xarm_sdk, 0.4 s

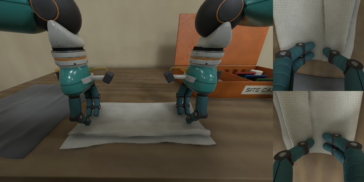R 409 -150 24, -1 0 -100, 100 0 -1, 16, tips 0 -17 146, 12 16 147, -12 16 147. L 400 136 25, -1 0 -100, -100 -1 1, 16, tips 0 17 145, 12 -16 147, -12 -16 147. Base. Head 0 28. Camera 196 0 215, 88 0 -47, 0 -100 0
right.set_servo_cartesian([409.3, -150.4, 23.6, -179.2, 0.1, 89.8])
right.set_gripper_position(106)
right.move_thumb(0.0, -16.9, 145.6)
right.move_index(11.5, 15.9, 146.9)
right.move_middle(-11.5, 16.0, 146.5)
left.set_servo_cartesian([400.2, 136.5, 24.5, 179.7, -0.2, -89.4])
left.set_gripper_position(108)
left.move_thumb(0.0, 17.3, 145.5)
left.move_index(11.5, -15.6, 146.6)
left.move_middle(-11.5, -16.1, 146.6)
base.move(0.0, 0.0, 0.0)
head.move(0.1, 28.0)

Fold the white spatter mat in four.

right.set_servo_cartesian([409.3, -150.4, 20.0, -179.2, 0.1, 89.8])
right.set_gripper_position(111)
right.move_index(11.5, 16.7, 147.0)
right.move_middle(-11.5, 16.6, 146.9)
left.set_servo_cartesian([400.4, 136.5, 21.6, 179.7, -0.2, -89.4])
left.move_thumb(0.0, 17.0, 146.0)
left.move_index(11.5, -15.9, 146.8)
left.move_middle(-11.5, -16.0, 146.6)
base.move(0.0, -0.2, 0.0)
